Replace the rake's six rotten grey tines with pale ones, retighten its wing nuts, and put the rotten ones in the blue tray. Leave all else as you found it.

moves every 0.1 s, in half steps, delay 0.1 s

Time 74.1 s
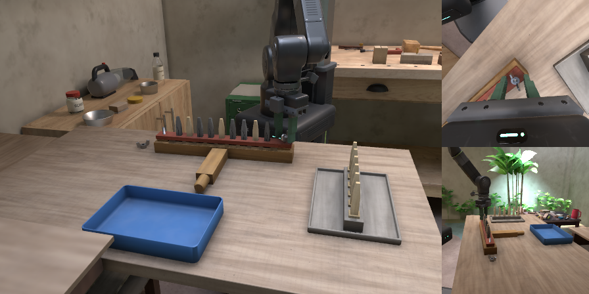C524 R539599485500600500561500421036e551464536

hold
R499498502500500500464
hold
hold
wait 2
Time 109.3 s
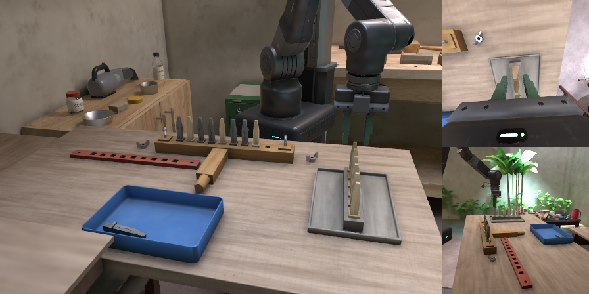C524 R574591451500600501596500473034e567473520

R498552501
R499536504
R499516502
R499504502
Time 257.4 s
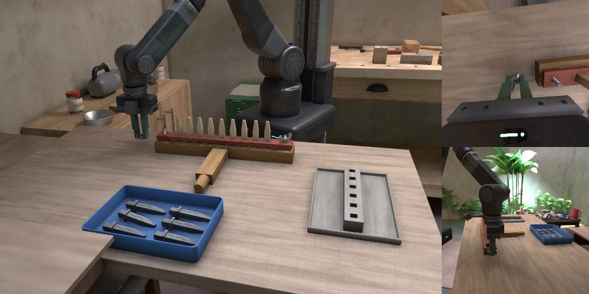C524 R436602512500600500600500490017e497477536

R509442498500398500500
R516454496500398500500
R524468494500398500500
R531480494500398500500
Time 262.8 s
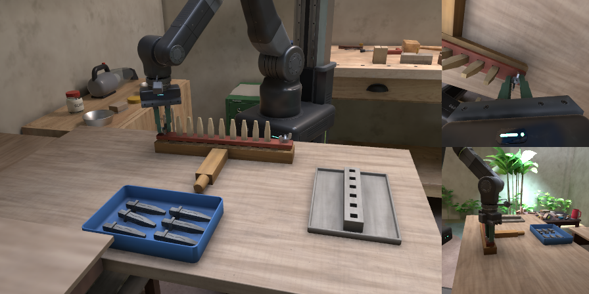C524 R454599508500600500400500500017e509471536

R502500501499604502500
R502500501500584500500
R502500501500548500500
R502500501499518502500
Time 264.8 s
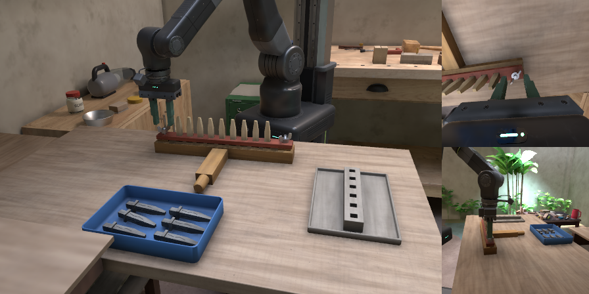C524 R454593507500600500401500511036e512469539

R502496501500386500500
R501500502500386500500
R501500502500386500500
R501498502500386500500
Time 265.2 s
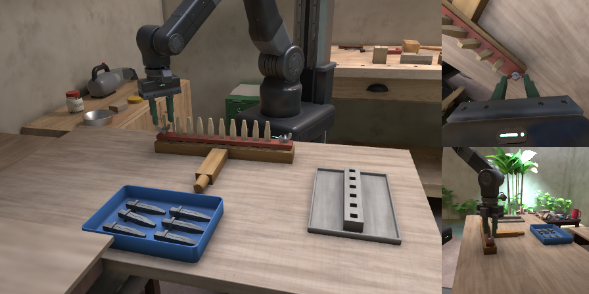C524 R454592507500600500426500433036e512469539

R502498501500384500500
R502498501500384500500
R502500501500386500500
R501500502500386500500
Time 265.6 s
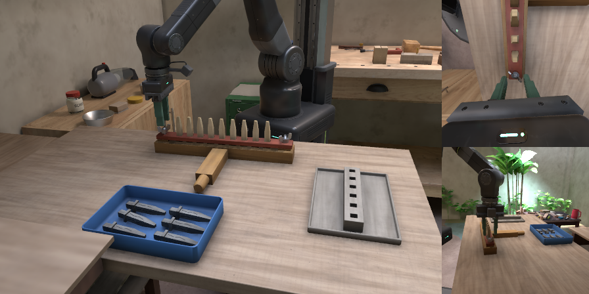C524 R454592507500600500502500400036e512469540

R501500502500386500500
R502498501500386500500
R502498501500384500500
R502498501499384502500
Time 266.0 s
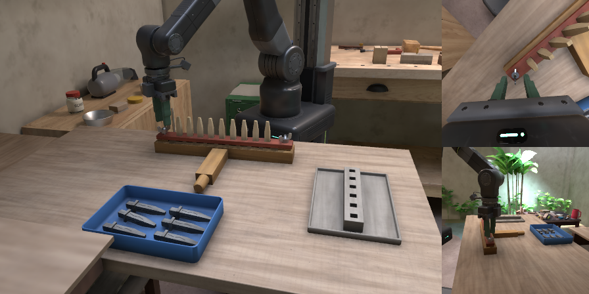C524 R454592507500600500577500437036e512469540

R501498502499386502500
R501498502502386501500
R502500501502386501500
R502500501500386500500
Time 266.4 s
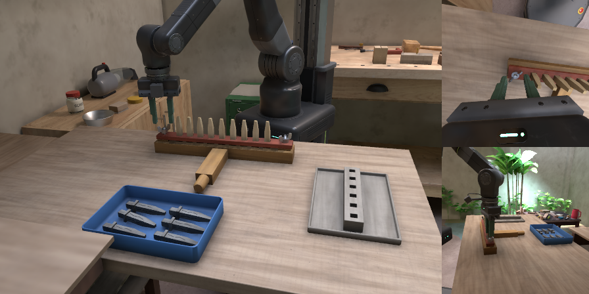C524 R454592507500600500599500516036e512469539

R502498501500384500500
R501498502500384500500
R502498501500386500500
R502498501500386500500
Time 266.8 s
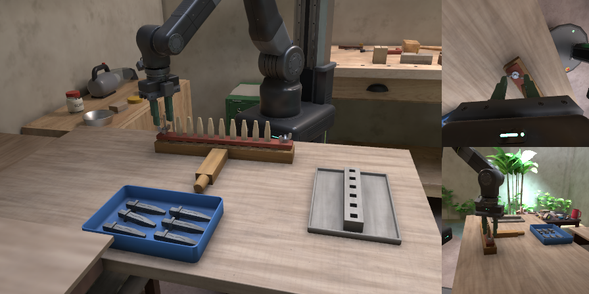C524 R454592507500600500552500585036e512469539

R502500501500386500500
R501508502500386500500
R501516502500390500500
R502528501499414502500
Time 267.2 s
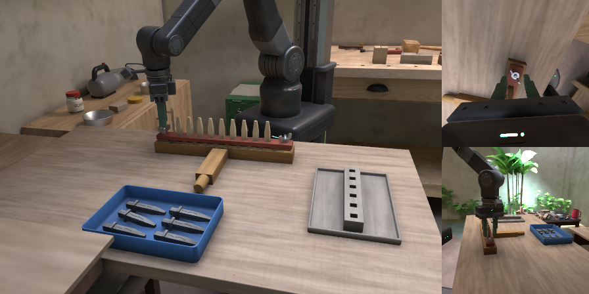C524 R454594507500600500471500596036e511470539

R502534501499446502500
R502524501500474500500
hold
hold
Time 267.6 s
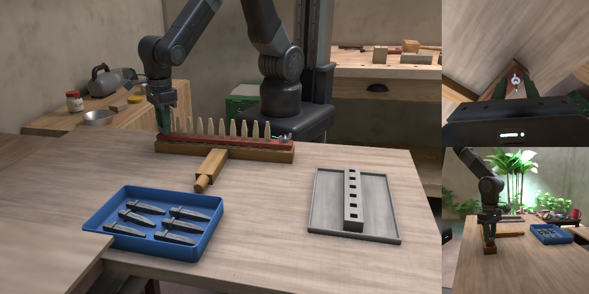C524 R454599507500600500447500585036e509471536

hold
hold
R499498502500500500464
hold
hold
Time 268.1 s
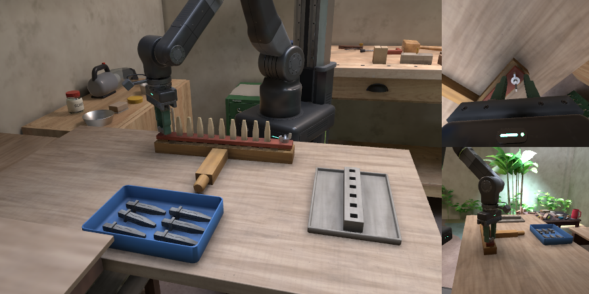C524 R454599507500600500448500585036e509471536

hold
hold
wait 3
R502500501500534500500
R502500501498570499500
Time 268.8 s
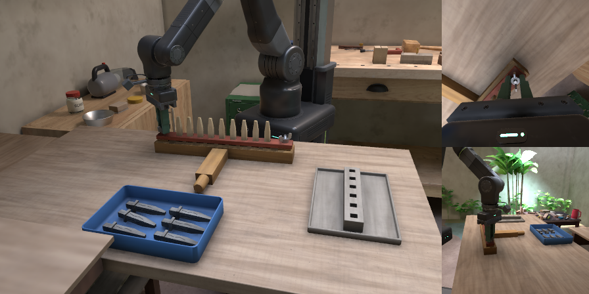C524 R454599507500600500450500587018e509471536

R502500501498596499500
R502500501500610500500
R502500501500616500500
R502500501500618500500
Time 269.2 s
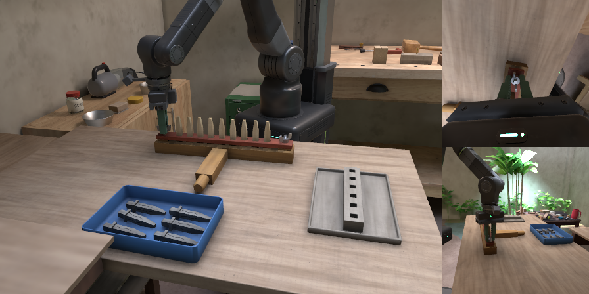C524 R454599507500600500521500598018e508471536

R502500501500618500500
R502500501499618502500
R504500501499618502500
R504500501500618500500
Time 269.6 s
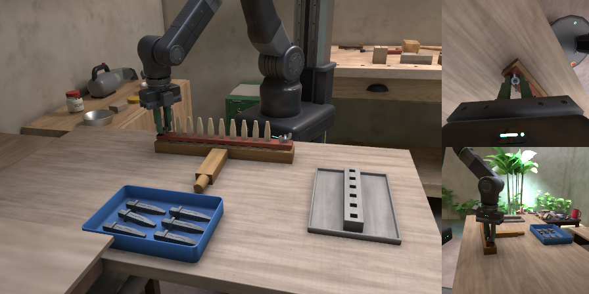C524 R454599507500600500589500546018e509471536

R504500501498618499500
R504500501498618499500
R504500501500616500500
R504500501500616500500
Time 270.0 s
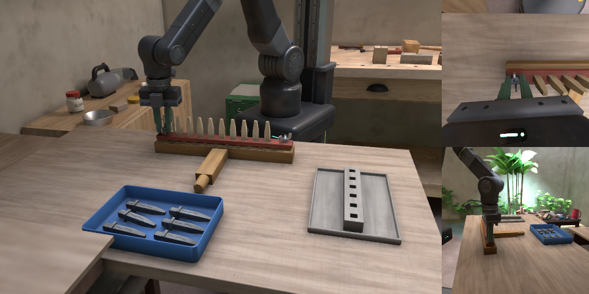C524 R454599507500600500592500461018e509471536

R504500501500618500500
R504500501500618500500
R504500501498618499500
R504500501500618500500
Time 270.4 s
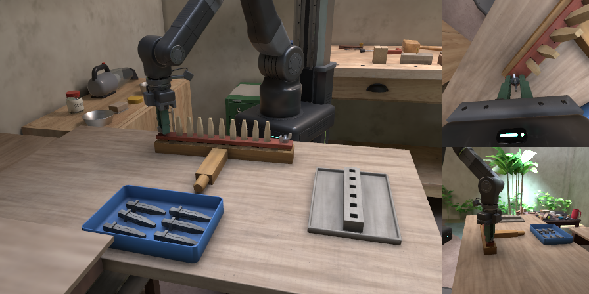C524 R454599507500600500529500404018e509471536

R502500501500618500500
R502500501498618499500
R502500501500618500500
R502500501500618500500
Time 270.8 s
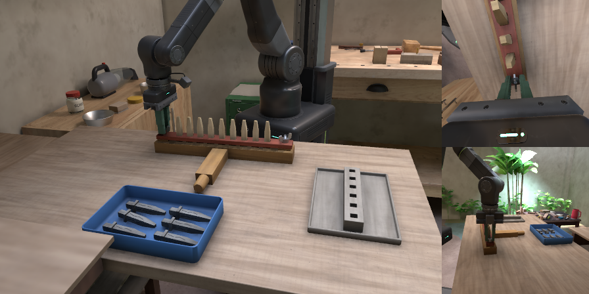C524 R454599507500600500445500416018e508471536

R502500501499618502500
R502500501499618502500
R502500501498618499500
R502500501498616499500
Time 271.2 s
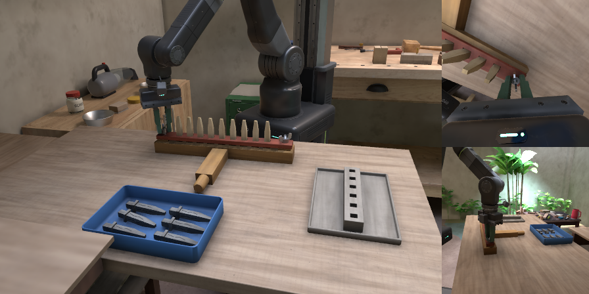C524 R454599507500600500401500489018e508472536

R502500501499604502500
R502500501500584500500
R502498501500548500500
R502498501500518500500
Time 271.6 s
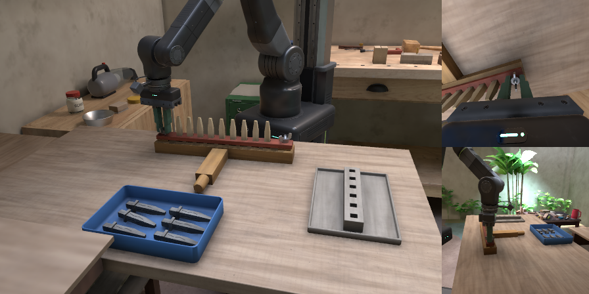C524 R454599507500600500417500555018e508472536

hold
hold
R502498501500500500518
hold
hold
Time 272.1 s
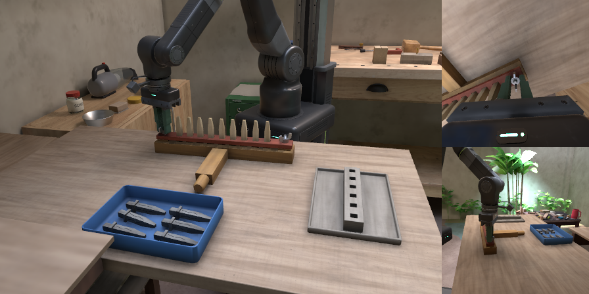C524 R454599507500600500419500558018e508472536

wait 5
R501500502
hold
hold
hold
R501480502499482502500
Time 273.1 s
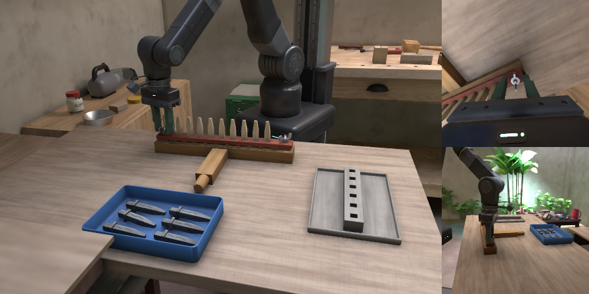C524 R454599507500600500419500558036e508472536

R501462502499460502500
R504464501500428500500
R502478501501400498500
R500488500500388500500
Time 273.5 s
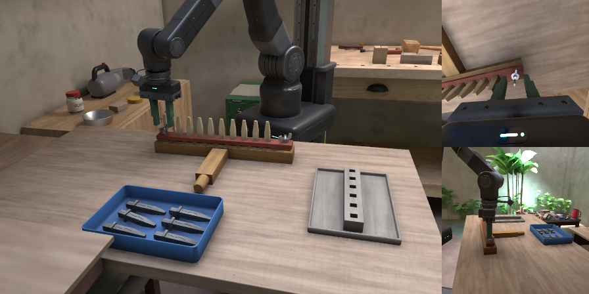C524 R454593507500600500402500522036e512469539

R501494502500386500500
R503498503500386500500
R501500502500386500500
R502500501500384500500
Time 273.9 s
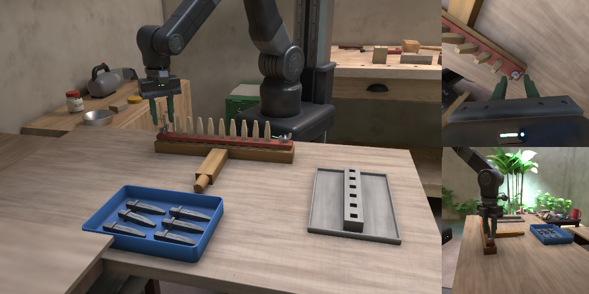C524 R454592508500600500419500441036e512469540

R502500501500384500500
R502498501500386500500
R501498502500386500500
R501498502500386500500
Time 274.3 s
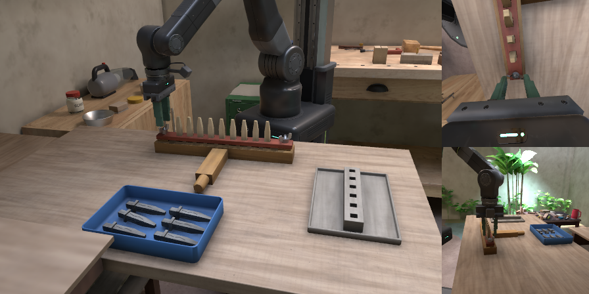C524 R454592507500600500492500400036e512469540

R502500501500386500500
R502500501500384500500
R502498501501384502500
R499498502499386502500
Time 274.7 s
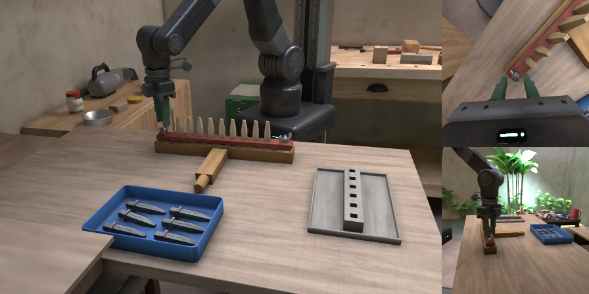C524 R454593507500600500570500429036e512469539

R502498501500386500500
R501500502500386500500
R502498501500386500500
R502498501502386501500
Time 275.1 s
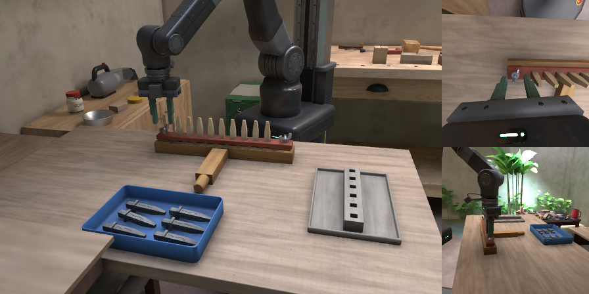C524 R454593508500600500600500506036e512469540

R502498501502384501500
R501500502500384500500
R501500502498386499500
R502498501500386500500
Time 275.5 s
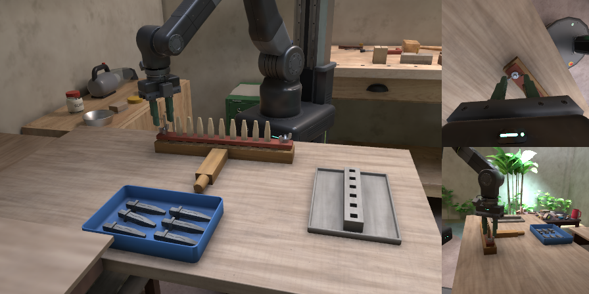C524 R454593508500600500561500580036e512469539

R502498501499386502500
R502506501499386502500
R501516502500390500500
R501528502500414500500
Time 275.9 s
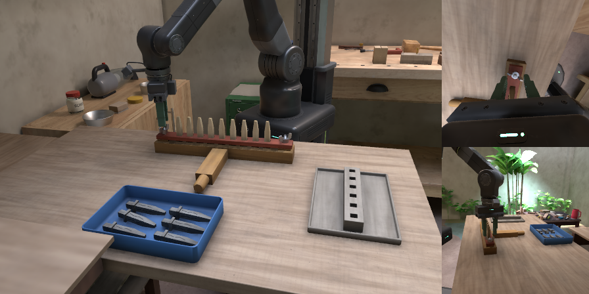C524 R454594507500600500480500598036e511470539

R500534500500446500500
R502524501500474500500
hold
hold
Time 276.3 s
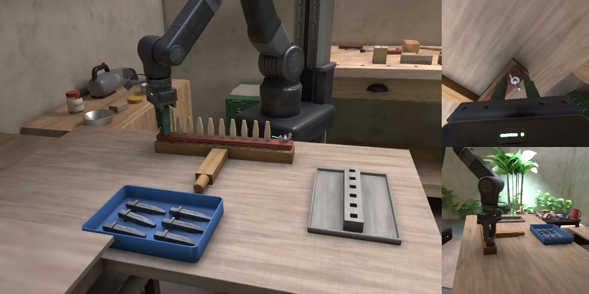C524 R454599507500600500447500585036e508471536

R501498502500500500500
hold
R502498501500500500464
R502498501
hold
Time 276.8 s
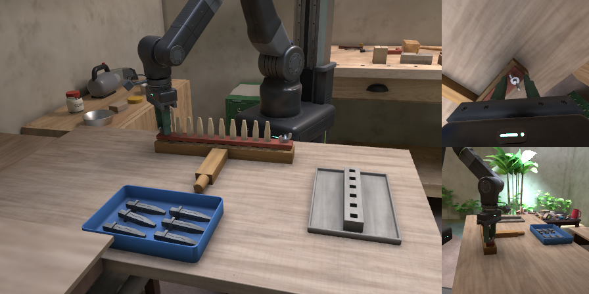C524 R454599508500600500447500585036e509471536

hold
hold
hold
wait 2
R502500501500534500500
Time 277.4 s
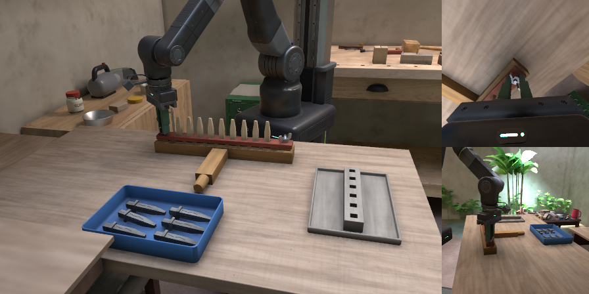C524 R454599507500600500447500585017e508471536

R502500501500570500500
R502500501500596500500
R500500500500610500500
R500500500500616500500
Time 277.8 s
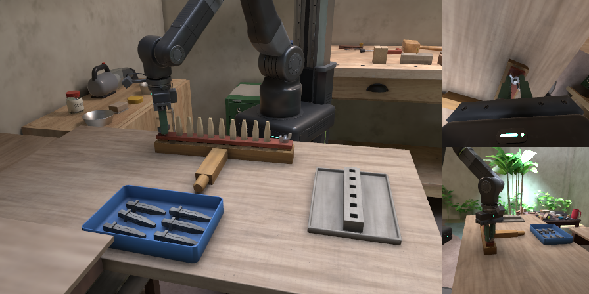C524 R454599507500600500499500600017e508471536

R500500500499618502500
R499500502499618502500
R499500502500618500500
R499500502500618500500
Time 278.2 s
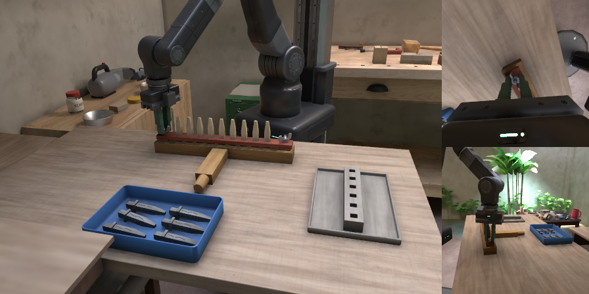C524 R454599507500600500576500565017e508472536

R499500502499618502500
R501500502500618500500
R501500502500618500500
R501500502500618500500
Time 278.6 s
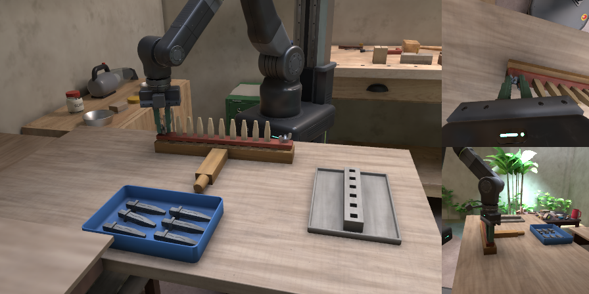C524 R454599507500600500598500482017e508472536

R501500502500618500500
R501500502500618500500
R501500502500618500500
R501500502500618500500
